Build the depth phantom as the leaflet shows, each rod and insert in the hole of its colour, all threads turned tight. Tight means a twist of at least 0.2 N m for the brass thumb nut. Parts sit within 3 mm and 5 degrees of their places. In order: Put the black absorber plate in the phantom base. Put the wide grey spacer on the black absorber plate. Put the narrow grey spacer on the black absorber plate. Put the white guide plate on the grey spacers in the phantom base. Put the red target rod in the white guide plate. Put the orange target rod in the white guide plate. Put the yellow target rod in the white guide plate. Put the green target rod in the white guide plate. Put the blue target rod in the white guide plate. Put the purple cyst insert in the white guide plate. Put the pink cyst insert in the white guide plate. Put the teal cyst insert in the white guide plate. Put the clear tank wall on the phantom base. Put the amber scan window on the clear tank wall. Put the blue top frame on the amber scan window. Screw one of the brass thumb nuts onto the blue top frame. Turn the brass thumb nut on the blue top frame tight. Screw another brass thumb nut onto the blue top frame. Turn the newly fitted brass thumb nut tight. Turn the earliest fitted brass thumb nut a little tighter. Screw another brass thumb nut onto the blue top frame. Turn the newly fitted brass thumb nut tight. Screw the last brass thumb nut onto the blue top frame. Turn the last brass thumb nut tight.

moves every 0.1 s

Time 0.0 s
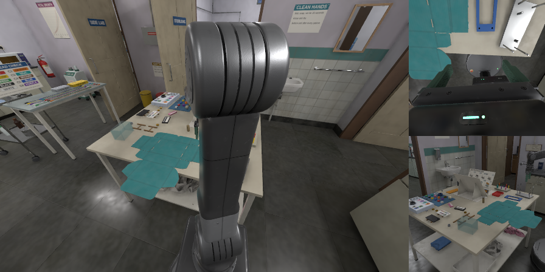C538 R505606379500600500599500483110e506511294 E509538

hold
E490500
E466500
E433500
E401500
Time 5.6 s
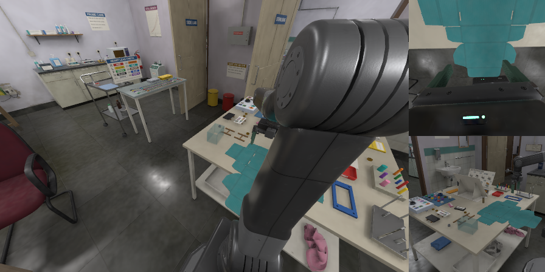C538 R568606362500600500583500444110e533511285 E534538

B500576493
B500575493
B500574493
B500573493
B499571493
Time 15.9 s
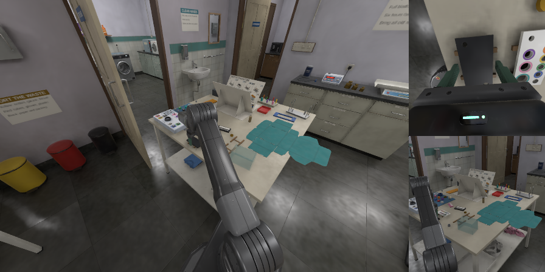C538 R483667444500600500570500572080e497565363 E534538

hold
R501499498500500500460
R501499499500500500460
R500499499501500500460
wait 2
R501499499500500500490
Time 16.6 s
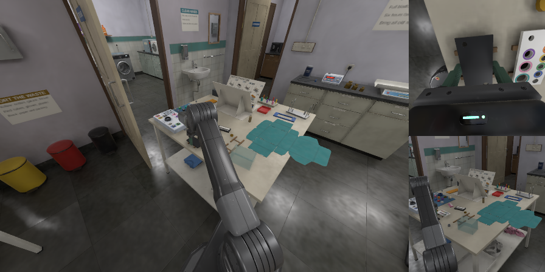C538 R483667444500600500570500572067e497565362 E534538

R501498499500500500490
R500497499500500500490
R500491499
R500484499
R504472496
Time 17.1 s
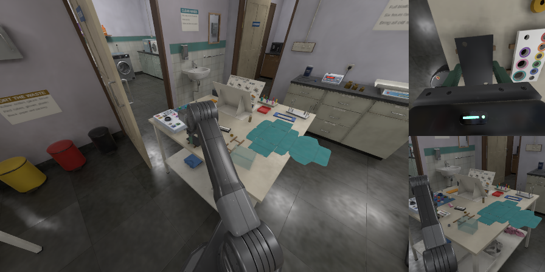C538 R483663443500600500570500572067e497563362 E534538

R509459491500501500500
R519455483500503500500
R531463475500506500500
R540475469500507500500
R543481466499507500500
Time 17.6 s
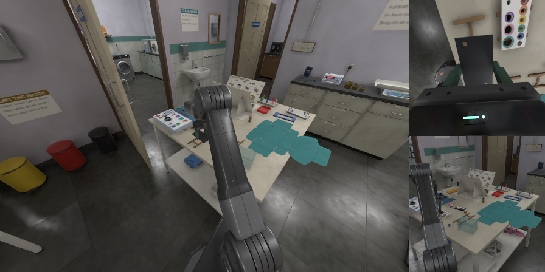C538 R497645432500600501576500566067e506546351 E534538

R544484465499507500500
R544484465500508500500
R544484465500508500500
R544484465500508500500
R544485465499508499500
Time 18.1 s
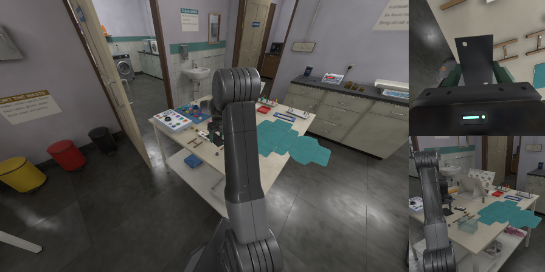C538 R521637414499600501584500554067e518530336 E534538

R544485465500508499500
R544485464500507500500
R544484464500507500500
R544484465499508500500
R544485466499508499500
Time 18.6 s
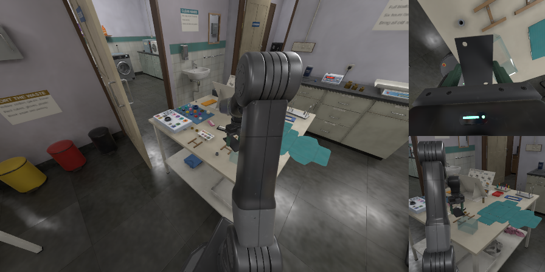C538 R544629396499600500591501541067e529520321 E534538

R544485466500507499500
R544484465500507500500
R545484465500508500500
R545485465499508499500
R544485465499508499500
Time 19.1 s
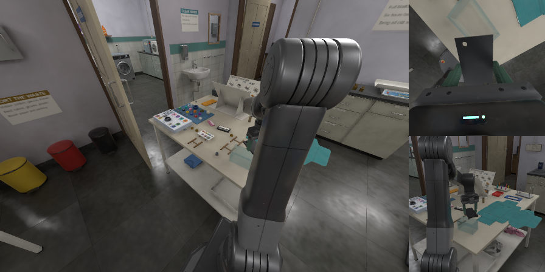C538 R567622377500600500596500528067e536515306 E534538

R544485466500507499500
R543485467500507500500
R539486469499507500500
R532489476499506499500
R522493484500504499500
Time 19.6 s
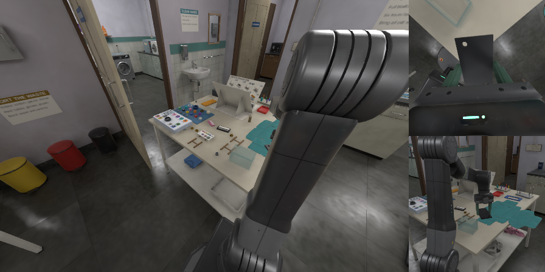C538 R587615362500600500599500516067e539513296 E534538

R512495492
R504497497
hold
hold
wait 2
R499500500
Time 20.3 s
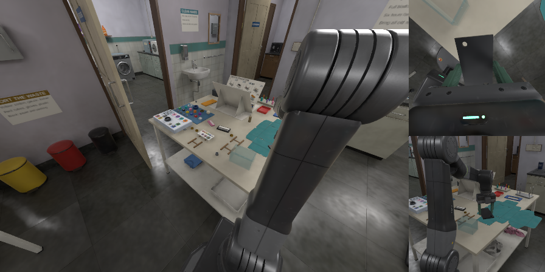C538 R589614361500600500599500515067e540512295 E534538

hold
hold
hold
B499497505
B495488518
B489475536
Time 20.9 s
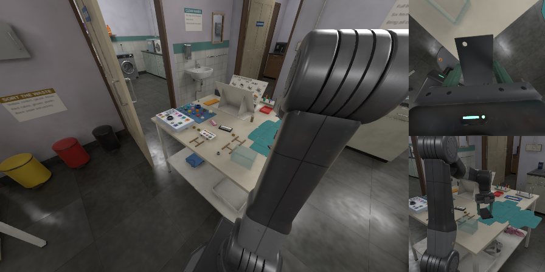C538 R589615360500600500599500515067e540512295 E534538

R501499497 B485464551
B483458559
B484458560
B486464553
B489474539
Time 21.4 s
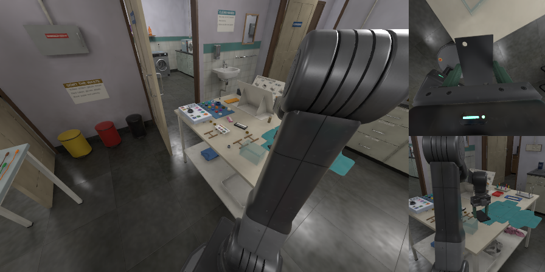C538 R588615361500600501599500515067e539512297 E534538

B494486520
B499495507
B502496503
B504491506
B505485510
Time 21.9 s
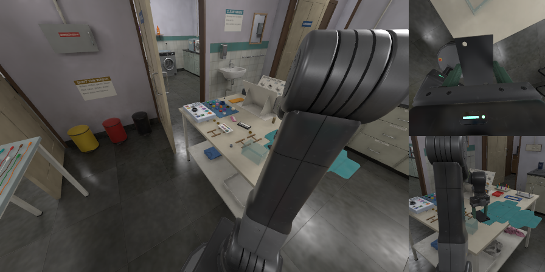C538 R589615361500600500599500515067e540512295 E534538

B506480513
B507476516
B509471519
B511467523
B513463526
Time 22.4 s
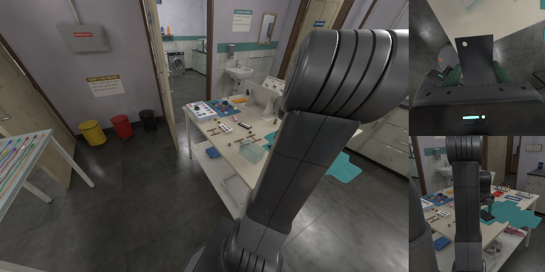C538 R589615361500600500599500515067e538512295 E534538

B514459528
B516455530
B517452533
B518448536
B519445538
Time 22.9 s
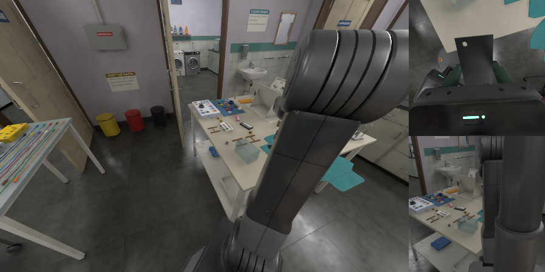C538 R589615361500600500599500515067e537512295 E534538

B521442540
B522440542
B523437544
B523435545
B524433546
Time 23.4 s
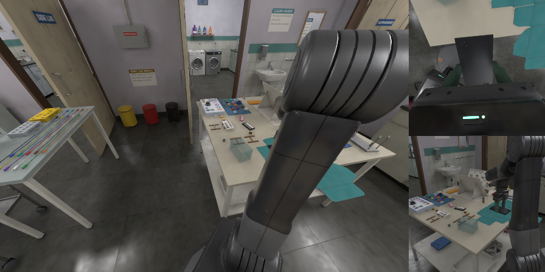C538 R588615361500600500599500515067e537512296 E534538

B525431547
B525430548
B525429549
B526429550
B527428550
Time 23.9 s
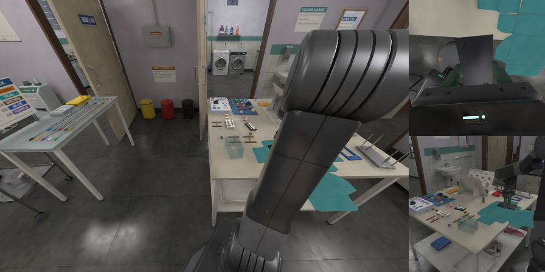C538 R588615361500600501599500515067e536512296 E534538

B526428550
B526429549
B526430549
B525430548
B525431548
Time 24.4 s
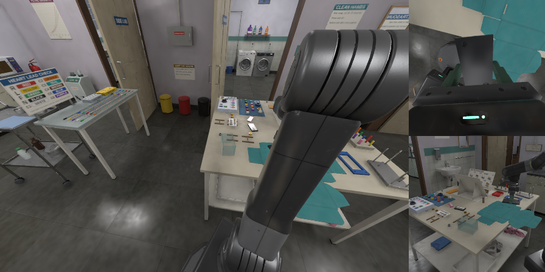C538 R588615361500600500599500515067e536512296 E534538

B524433547
B524435545
B523436543
B522439542
B520442541
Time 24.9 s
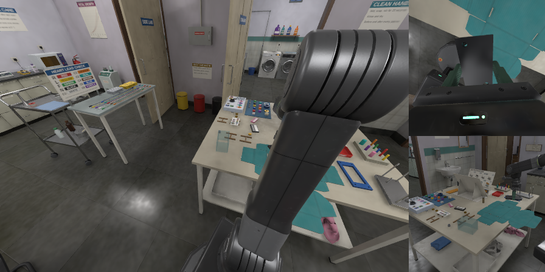C538 R588615361500600501599500515067e537512296 E534538

B519445538
B518447536
B517451534
B516455531
B514459528
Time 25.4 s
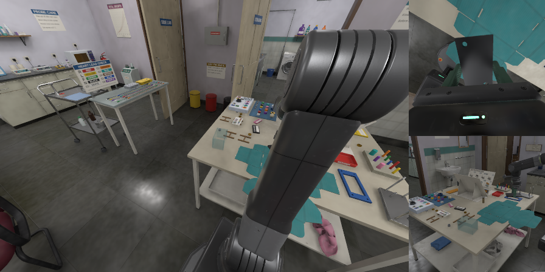C538 R588615361500600501599500515067e538512295 E534538

B513462526
B511466523
B510471520
B508476517
B507480514
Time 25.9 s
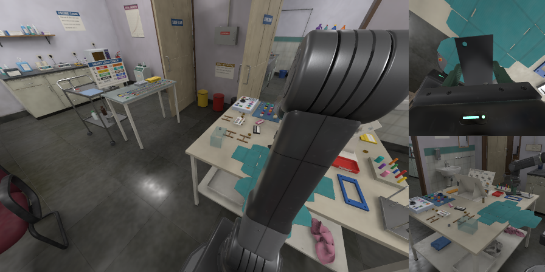C538 R588615361500600500599500515067e539512295 E534538

B505484510
B503489507
B502494504
hold
hold
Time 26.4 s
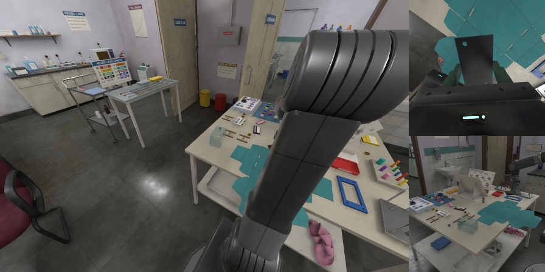C538 R588615361500600500599500515067e540512295 E534538

hold
hold
hold
R509500495500502500500
R520502491500504500500
R534504485500507500500
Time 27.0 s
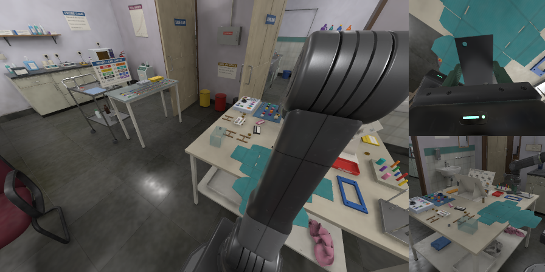C538 R593615359500600501599500513067e541513295 E534538

R545505480500509500500
R551505477500511500500
R552505477500511499500
R552506477499511499500
R552506477499511499500
